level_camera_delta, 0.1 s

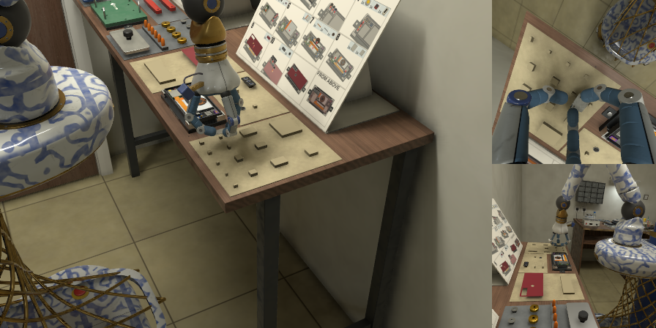R -53 598 901, 11 97 -21, -47 23 85, 24, tips 0 -19 131, 19 9 132, -19 9 133. Base. Camera 1436, -1 60 80, 100 2 0

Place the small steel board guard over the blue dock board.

R471501540510502505485t500500500i495499498m506499498 B500500500
